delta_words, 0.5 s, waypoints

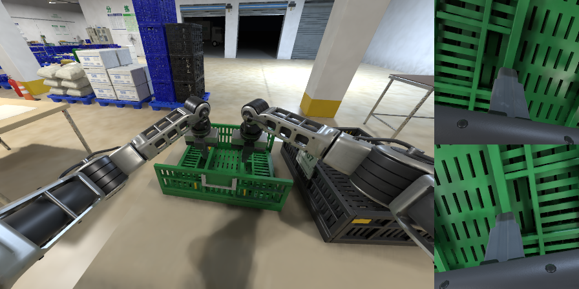R 103 377 434, -2 98 17, 99 4 -14, 0. L -46 378 457, 6 98 17, 99 -3 -16, 0. Base. Head 9 36. Camera 455, 0 58 81, 100 0 0

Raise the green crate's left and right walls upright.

R left 3 down 24 near 1 cw 1 tipright 1 open 26 L right 4 down 22 near 1 cw 1 open 26
